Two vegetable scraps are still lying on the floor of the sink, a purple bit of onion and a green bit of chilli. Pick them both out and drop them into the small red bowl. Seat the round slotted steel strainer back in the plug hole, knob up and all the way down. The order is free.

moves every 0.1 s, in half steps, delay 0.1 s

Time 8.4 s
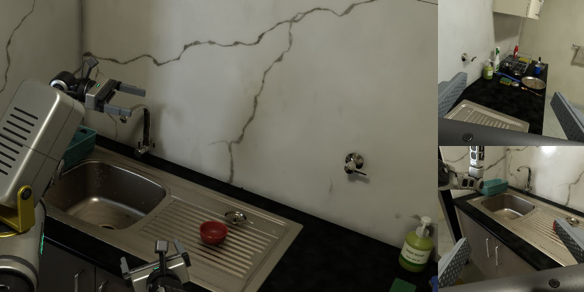C529 R486713501474522594591474532110e473761420 L464677613598507481480507402110e397744625

hold
R500504500 L500504500
R500516500e500516500 L500516500e500516500
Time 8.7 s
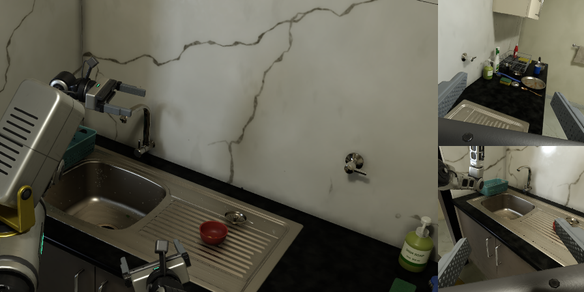C529 R486713501474522594591474532110e473761420 L464677613598507481480507402110e397744625

R500532500e500534500 L500532500e500532500
R500546500e497544499 L500546500e502546499
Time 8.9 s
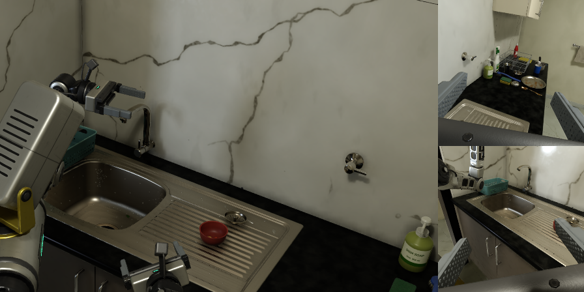C529 R486716501474522594591474532110e473762420 L464679613598507481480507402110e397745624

R500552500e493548497 L500552500e502552496
R500548500e496546498 L500548500e501550497
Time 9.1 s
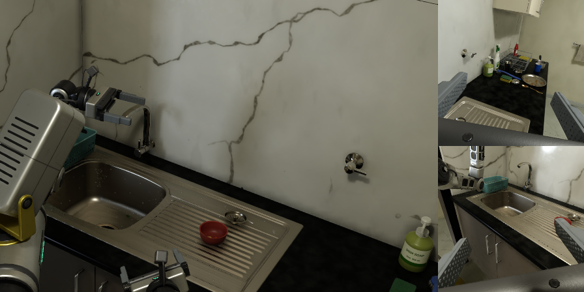C529 R486721501474522594591474532110e473767420 L464685613598507481480507402110e397750624

R500542500e500542500 L500542500e500542500
R500540500e501540502 L500540500e500540500
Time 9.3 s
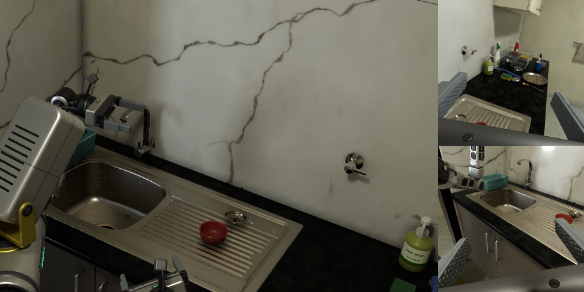C529 R486727501474522594591474532110e472773420 L464690613598507481480507402110e397756624

R500540500e500540500 L500540500e500540500
R500538500e500540500 L500540500e500538500
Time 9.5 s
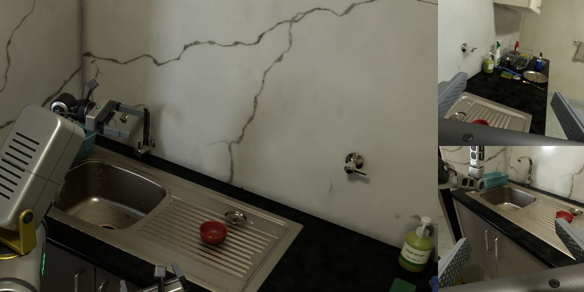C529 R486731501474522594591474532110e472777420 L464694613598507481480507402110e397760624

R500538500e502538499 L500538500e498538501
R500530500e506534501 L500530500e498530504
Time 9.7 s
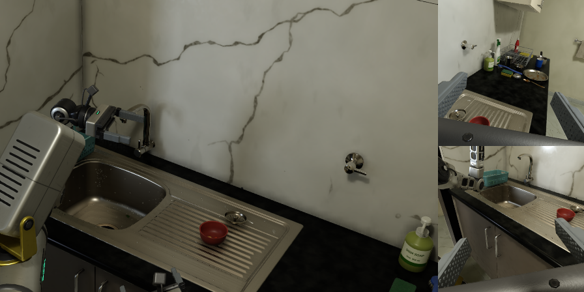C529 R486735501474522594591474532110e472781420 L464699613598507481480507402110e397765624

R500516500e509522503 L500516500e497516507
hold
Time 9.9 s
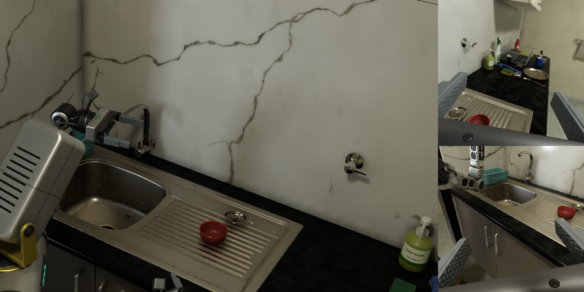C529 R486738501474522594591474532110e473785420 L464701613598507481480507402110e397768624

hold
hold
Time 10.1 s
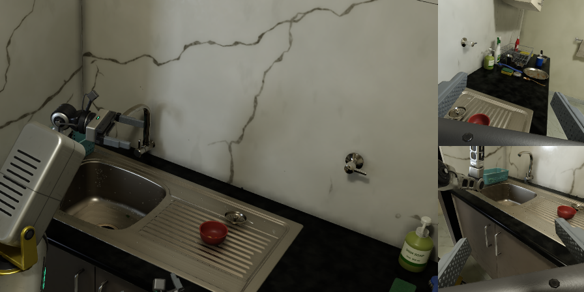C529 R486738501474522594591474532110e474786420 L464701613598507481480507402110e397769625

hold
R500502500 L511510505500500500460
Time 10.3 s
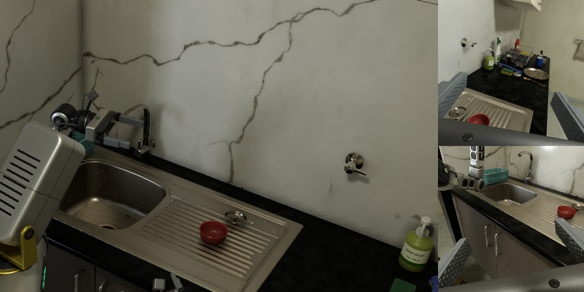C529 R486738501474522594591474532110e474786420 L464701613598507481480507402110e397769625

L521518510499498503460
L536530517498496504460
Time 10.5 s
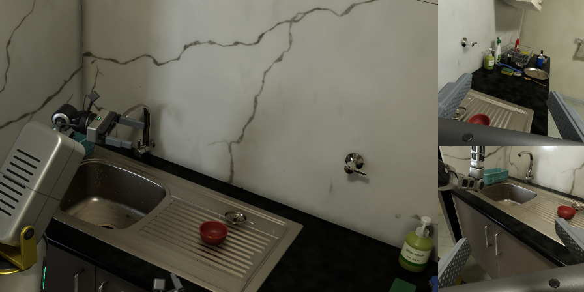C529 R486738501474522594591474532110e474786420 L466703614598507481481507402083e397769624

L549542523498496504462
L564556532497494507500
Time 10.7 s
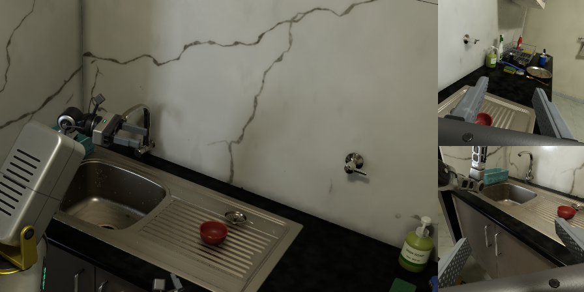C529 R486738501474522594591474532110e473786420 L470706616598508483482506402044e397771624

L574564535497492509500
L577566535496488512500
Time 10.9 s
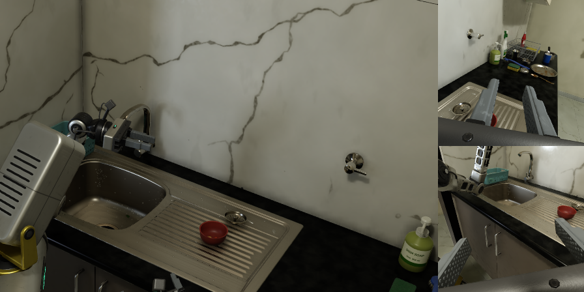C529 R486738501474522594591474532110e473786420 L478713620598511485484504401032e397773623

L578566537496486515500
L578566537494484516500
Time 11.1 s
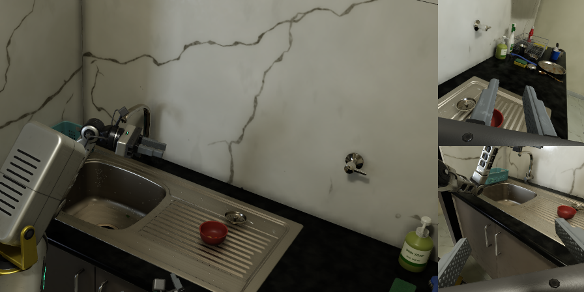C529 R486738501474522594591474532110e473786420 L486720623598516489488502401032e397774622

L579566536493482519500
L580566533491480523500
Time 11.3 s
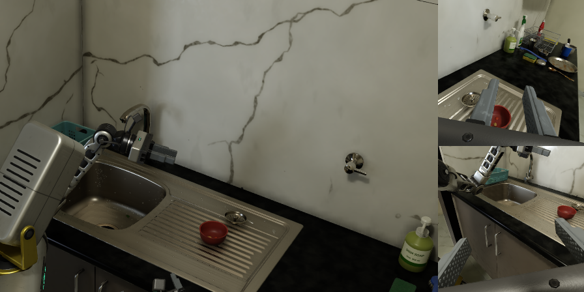C529 R486738501474522594591474532110e473786420 L495727627597522494494499400032e397772623

L577564533491478523500
L570558533491478523500e524446518
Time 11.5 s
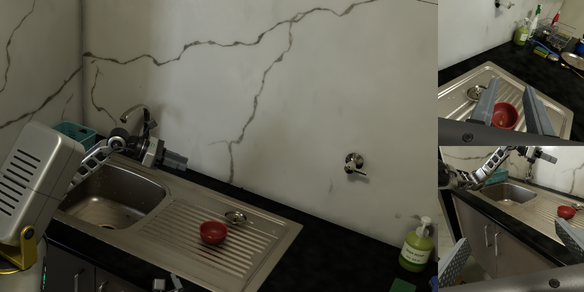C529 R486738501474522594591474532110e473786420 L503735631595531500502495400032e397767625

L562552531491478523500e549468508
L559550528491476523500e571492498
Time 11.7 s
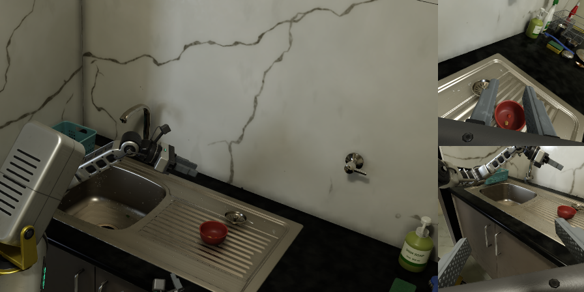C529 R486738501474522594591474532110e473786420 L511741634592539507510493401032e399761627

L562552524489476524500
L562550524491476526500
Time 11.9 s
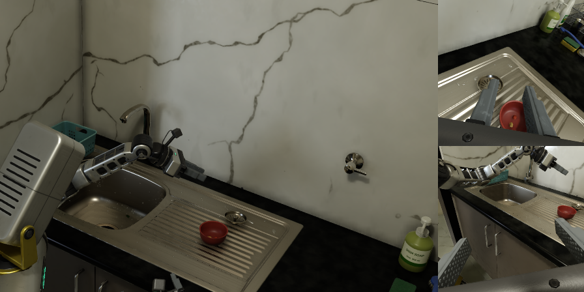C529 R486738501474522594591474532110e473786420 L517747637587547513519491402032e407760627

L559548523491476526500
L557550520491476526500
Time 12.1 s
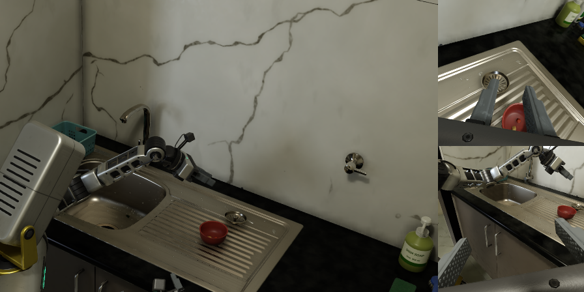C529 R486738501474522594591474532110e473786420 L524752640581556518529490405032e417761625

L554550519491476526500
L554552519491476526500
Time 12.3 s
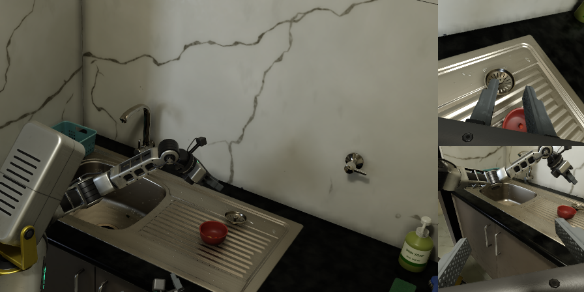C529 R486738501474522594591474532110e473786420 L530758642573564523538489408032e426761622

L551556519491476526500
L547556517492478524500
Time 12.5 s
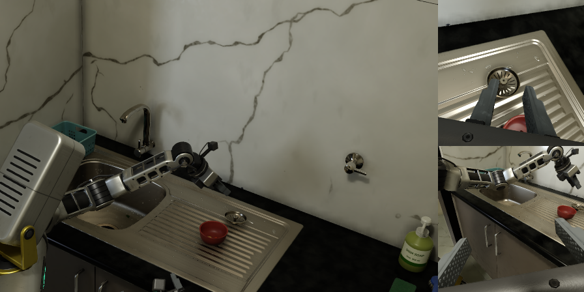C529 R486738501474522594591474532110e473786420 L536764644565572526547490412032e436759618

L541556514493480522500
L531552510494482516500
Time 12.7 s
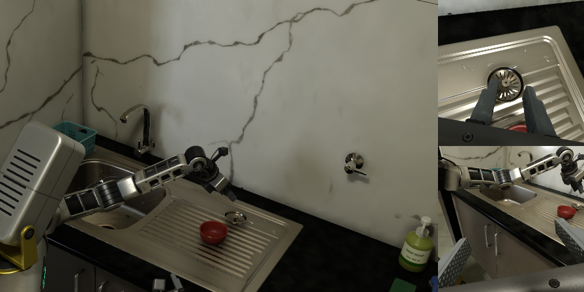C529 R486738501474522594591474532110e473786420 L541770646556578529554492416032e444756613

L523548509494486513500
L513536506496492508500
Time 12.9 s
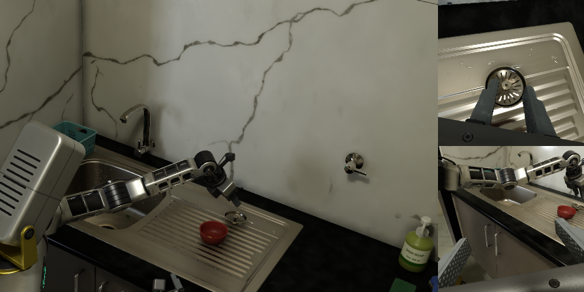C529 R486738501474522594591474532110e473786420 L544776647549582530560494420032e451753608

L507524503499496503500
L501514502
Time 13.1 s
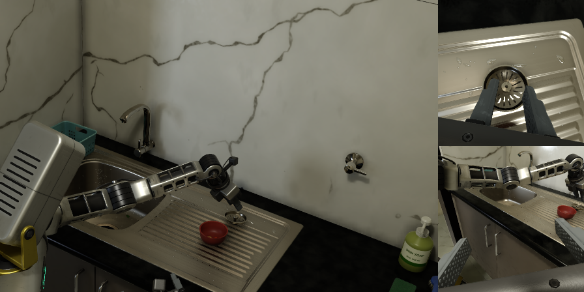C529 R486738501474522594591474532110e473786420 L545779647546583530561494421032e454751605

hold
hold
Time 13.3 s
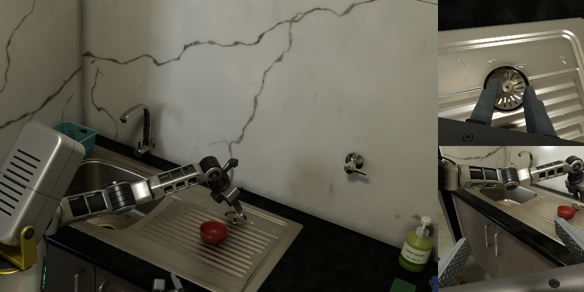C529 R486738501474522594591474532110e473786420 L545781647546583531562495422032e454752605

L501508502
L503518505500502500500
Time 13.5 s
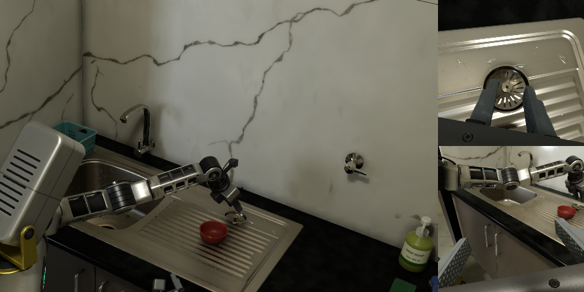C529 R486738501474522594591474532110e473786420 L545781647546583531562495422032e454752605

L506530506497506499500
L506536506497508499500
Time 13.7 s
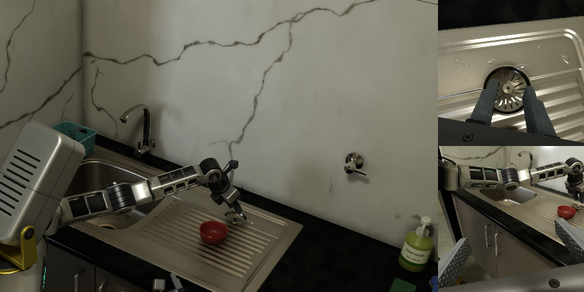C529 R486738501474522594591474532110e473786420 L545783648546583530561495421032e454752605

L505536504
L506530501500502500500
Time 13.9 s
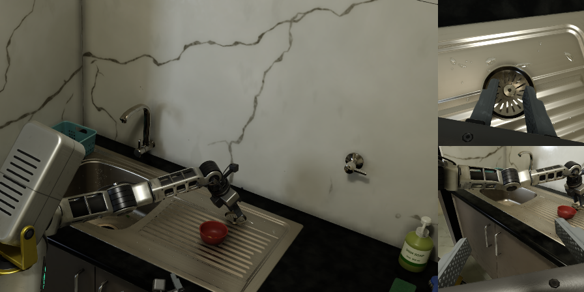C529 R486738501474522594591474532110e473786420 L546787649547584528559494419032e455752604

L506522501
L503514501
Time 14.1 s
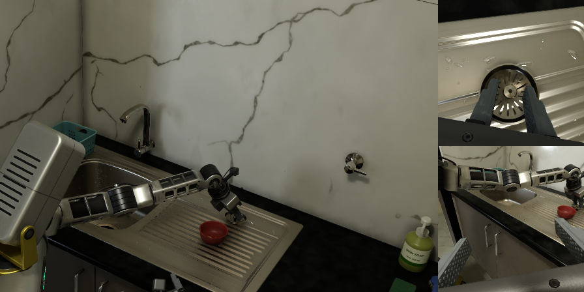C529 R486738501474522594591474532110e473786420 L547790649547584528558494419032e456753603

hold
hold
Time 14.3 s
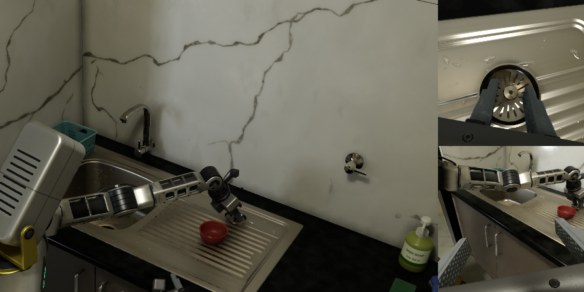C529 R486738501474522594591474532110e473786420 L547792649547584528558494419032e456753603

hold
L501500502500500500478
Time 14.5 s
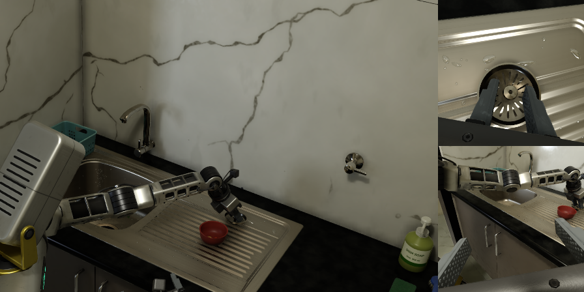C529 R486738501474522594591474532110e473786420 L547791649547584528558494419032e456753603

hold
hold
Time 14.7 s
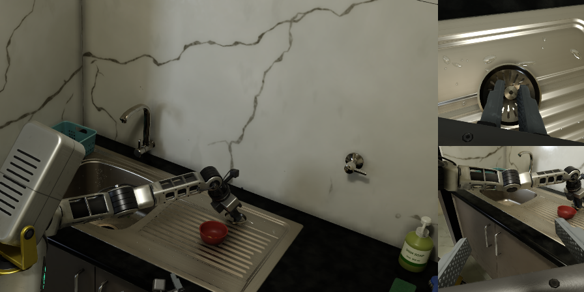C529 R486738501474522594591474532110e473786420 L547792649547584528558494419017e456753603

hold
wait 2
L500488500
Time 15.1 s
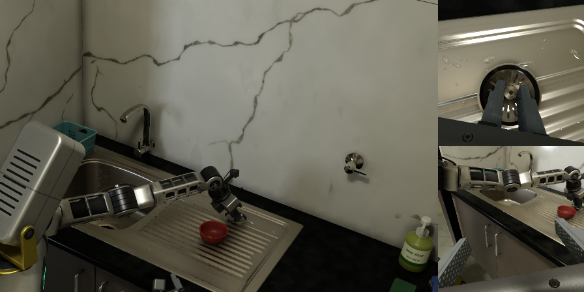C529 R486738501474522594591474532110e473786420 L547791649547584528558494419017e456753603

L498474501500498500500
L495452503503490501500
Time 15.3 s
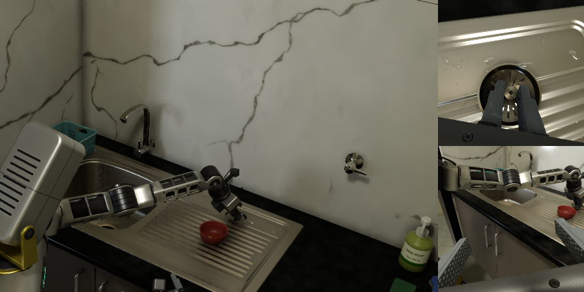C529 R486738501474522594591474532110e473786420 L547790649548583528558494419017e456753603

L487436509506480501500
L467432519507472500500
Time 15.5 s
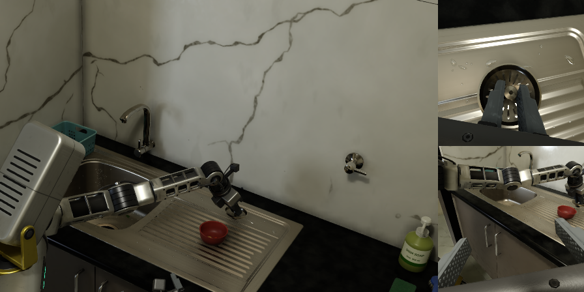C529 R486738501474522594591474532110e473786420 L546784649546583531562495422017e456751603

L445442532507466500500e463496539
L431470541507464500500e450502548
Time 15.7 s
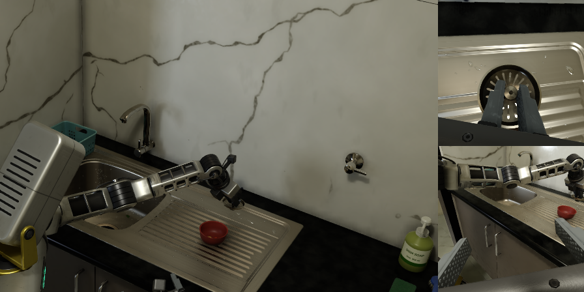C529 R486738501474522594591474532110e473786420 L542777652542582539571497430017e455750605

L425494543507464500500
L425514543506464501500
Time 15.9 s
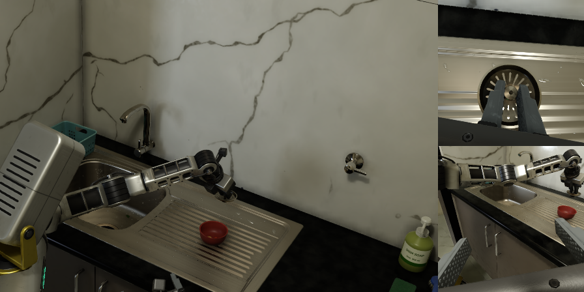C529 R486738501474522594591474532110e473786420 L534774656536581547580499440017e449750610

L428520543506464501500
L428526543506464498500
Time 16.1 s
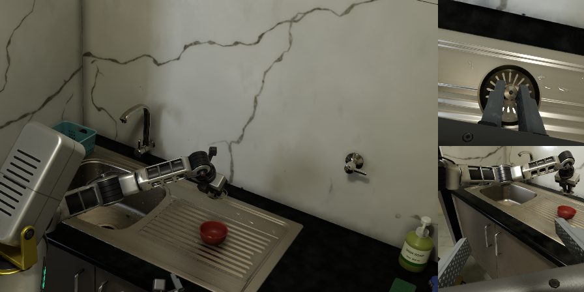C529 R486738501474522594591474532110e474786420 L526776661529580553587500451017e444752614

L428528543506464498500e456506527
L427528542504464499500
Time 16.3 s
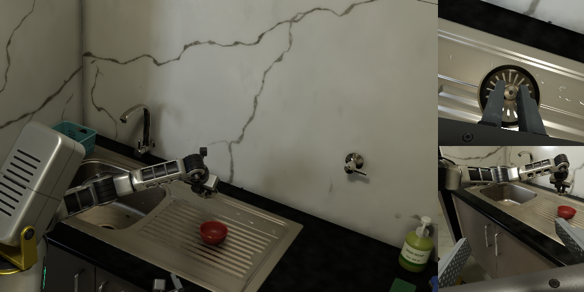C529 R486738501474522594591474532110e474786420 L518779666523578558593500463017e439754617

L426526540503464501500
L420520539503464501500
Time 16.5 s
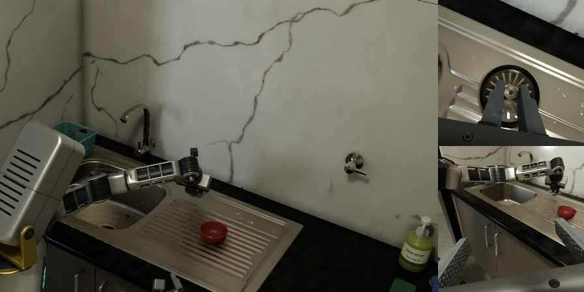C529 R486738501474522594591474532110e473786420 L510782670514577562597501476017e435754620

L412512537503464498500
L404504526503464498500
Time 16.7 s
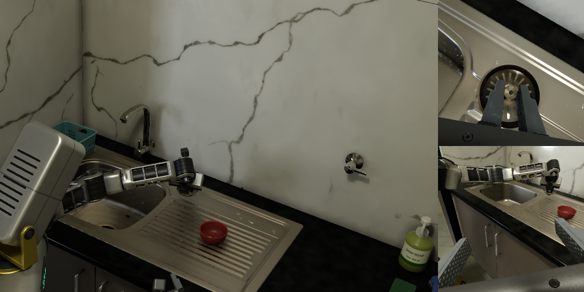C529 R486738501474522594591474532110e473786420 L501784675506576564599501490017e430755622

L397500516502464499500
L393500509500464500500
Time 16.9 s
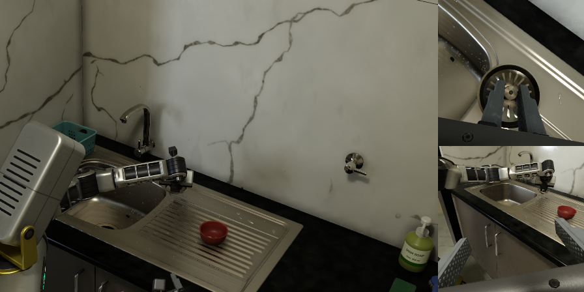C529 R486738501474522594591474532110e473786420 L491784677498575566600500503017e424755624

L388504505500464500500
L387512503500468500500
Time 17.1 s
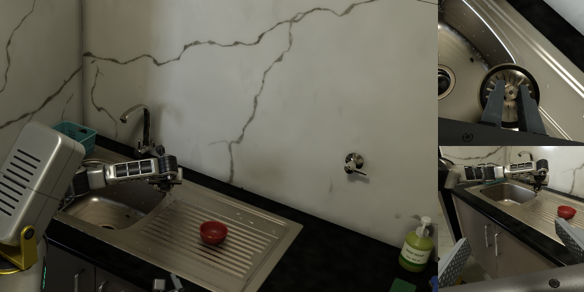C529 R486738501474522594591474532110e473786420 L479784678490575565599499517017e417755627

L390520504498470501500
L394530503498472501500
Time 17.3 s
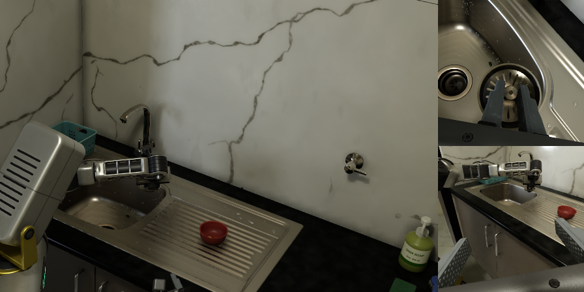C529 R486738501474522594591474532110e473786420 L467786678482575564596499528017e408753629

L397542501498476501500
L405554501498478501500
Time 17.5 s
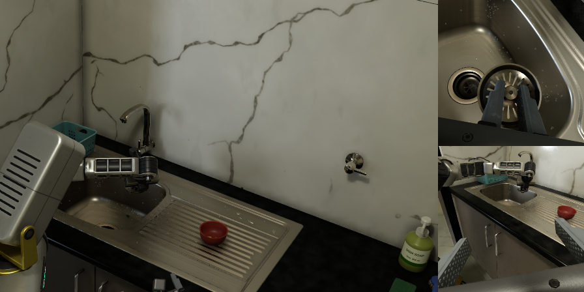C529 R486738501474522594591474532110e473786420 L455789679476575561593499537017e400749630

L413566503497480499500
L427578503497482499500
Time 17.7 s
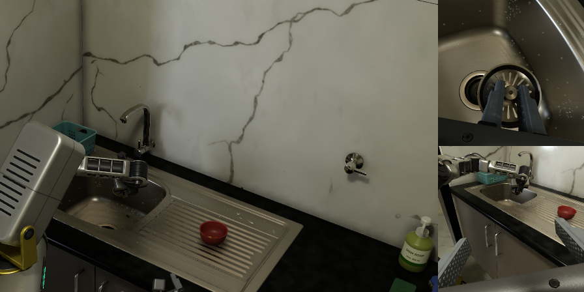C529 R486738501474522594591474532110e473786420 L445796679471575559589500545017e393744630

L438586501498484501500
L454592500500488500500
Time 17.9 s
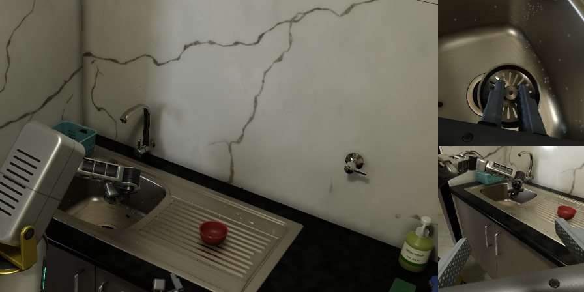C529 R486738501474522594591474532110e473786420 L437805679467576556586500550017e390741629

L467594501500490500500
L478586500498492501500
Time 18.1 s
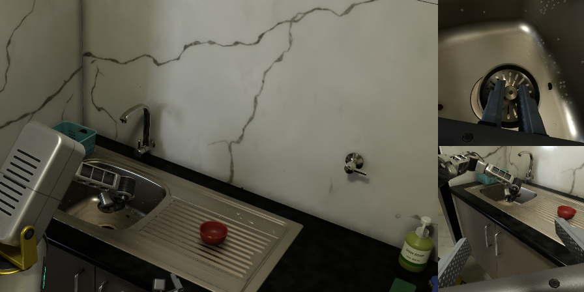C529 R486738501474522594591474532110e473786420 L433815679465576555584500554017e389742629

L490574499498494501500
L496560501500496500500
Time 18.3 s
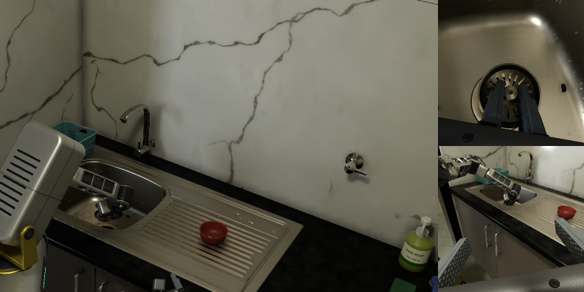C529 R486738501474522594591474532110e473786420 L431824679463576553582501557017e391745629

L497548499
L499532498500498500500
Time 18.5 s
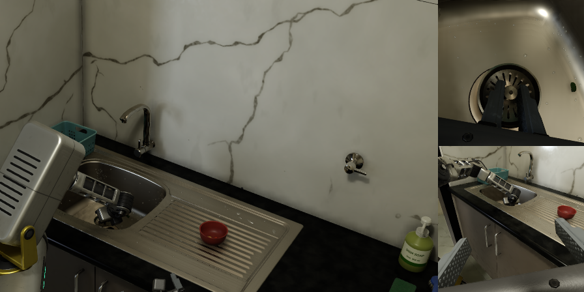C529 R486738501474522594591474532110e473786420 L430830679462576553582501558017e393750629

L502520499
hold
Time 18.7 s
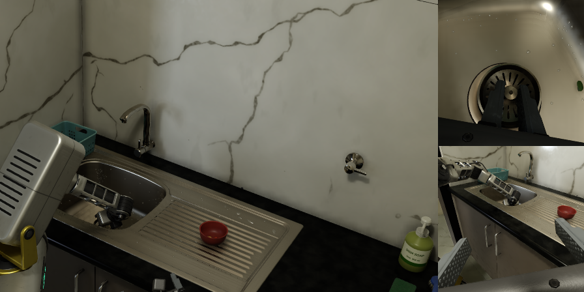C529 R486738501474522594591474532110e473786420 L430833679462576553581501558017e394752629

hold
hold
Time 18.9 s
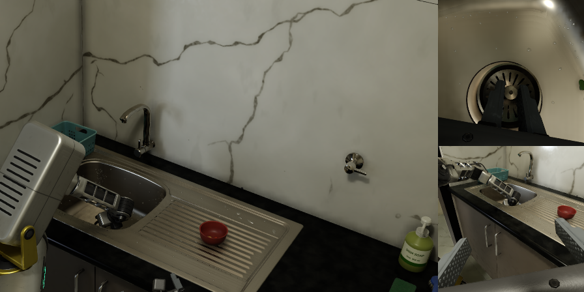C529 R486738501474522594591474532110e473786420 L430834679462576553581501558017e395753629

L500500500
hold
L500508500
L499518498
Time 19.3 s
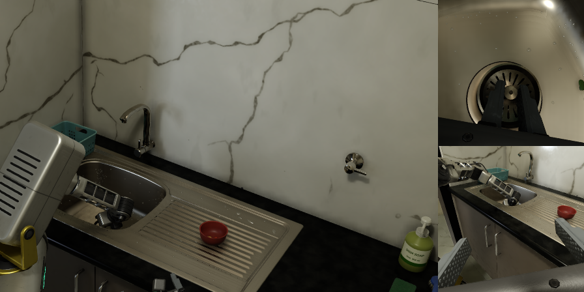C529 R486738501474522594591474532110e473786420 L430834679462576553581501558017e395753629

L499532498
L499540498
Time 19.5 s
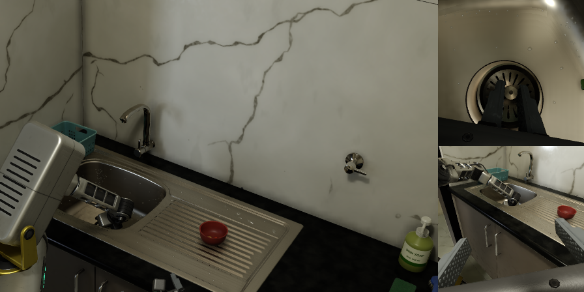C529 R486738501474522594591474532110e473786420 L430836679462576553581501558017e395754629

L497538499
L500532500
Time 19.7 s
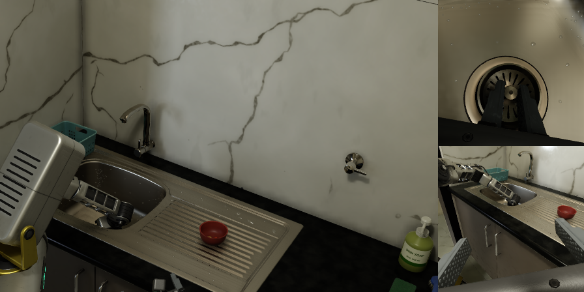C529 R486738501474522594591474532110e473786420 L430840679462576553581501558017e396757628

L500524500
L500516500
